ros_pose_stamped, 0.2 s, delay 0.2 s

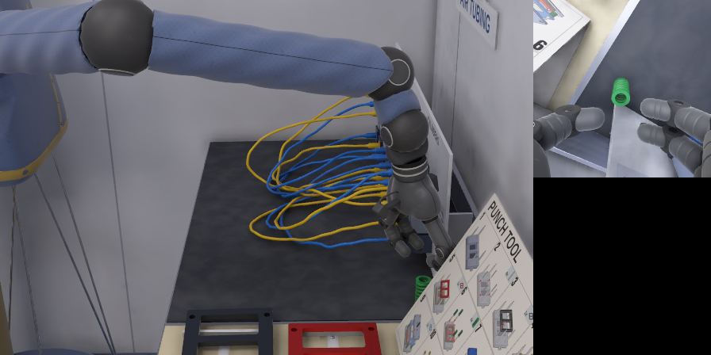R 979 -503 95, 17 11 -98, -54 84 0, 36, tips 0 -30 159, 15 29 160, -15 28 160. Base. Camera 774 -1791 821, -5 91 -40, 100 4 -3
pose: {position: {x: 0.9791, y: -0.5027, z: 0.0948}, orientation: {x: -0.277, y: 0.956, z: 0.030, w: 0.096}}
gripper: {position: 0.0364}
thumb: {thumb_x: 0.0000, thumb_y: -0.0305, thumb_z: 0.1589}
index: {index_x: 0.0152, index_y: 0.0288, index_z: 0.1602}
middle: {middle_x: -0.0152, middle_y: 0.0282, middle_z: 0.1599}
base: {forward: 0.0000, left: 0.0000, turn_left: 0.000}

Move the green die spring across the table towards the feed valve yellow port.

pose: {position: {x: 0.9873, y: -0.5019, z: 0.0750}, orientation: {x: -0.276, y: 0.956, z: 0.028, w: 0.100}}
gripper: {position: 0.0365}
thumb: {thumb_x: 0.0000, thumb_y: -0.0300, thumb_z: 0.1589}
index: {index_x: 0.0152, index_y: 0.0289, index_z: 0.1601}
middle: {middle_x: -0.0152, middle_y: 0.0284, middle_z: 0.1606}
base: {forward: 0.0002, left: 0.0000, turn_left: 0.000}
